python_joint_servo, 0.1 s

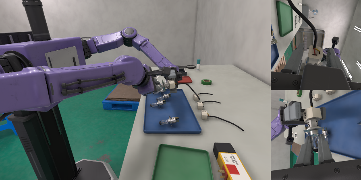R joints 101 50 77 115 94 31 44, 517 -4 155, 32 77 -55, 27 -63 -73, 15. L joints 105 31 44 80 70 -70 -29, 580 23 157, 5 -100 5, -10 5 99, 52. Torso joints 661. Camera 571 -573 382, -22 90 -38, 97 21 -7
right.servo_j([1.762, 0.872, 1.342, 2.001, 1.642, 0.533, 0.768])
right.gripper.move(0.015)
left.servo_j([1.839, 0.546, 0.764, 1.405, 1.214, -1.229, -0.501])
left.gripper.move(0.052)
torso.move(0.661)

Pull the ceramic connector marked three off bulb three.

right.servo_j([1.762, 0.873, 1.342, 2.002, 1.641, 0.532, 0.768])
right.gripper.move(0.000)
left.servo_j([1.840, 0.546, 0.764, 1.404, 1.214, -1.229, -0.499])
left.gripper.move(0.012)
